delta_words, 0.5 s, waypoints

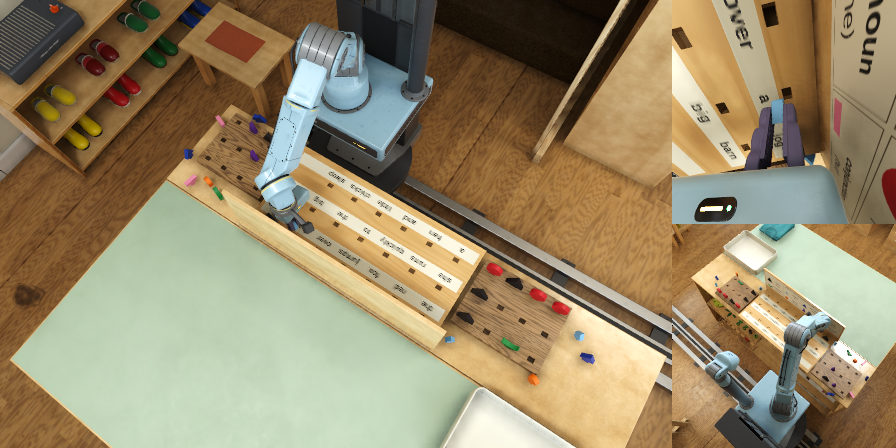R -201 1292 519, 8 98 -19, -56 -11 -82, 11. Base. Camera 1342, -6 93 37, 100 6 0

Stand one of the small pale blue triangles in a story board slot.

R down 7 near 3 tipaway 0 close 11
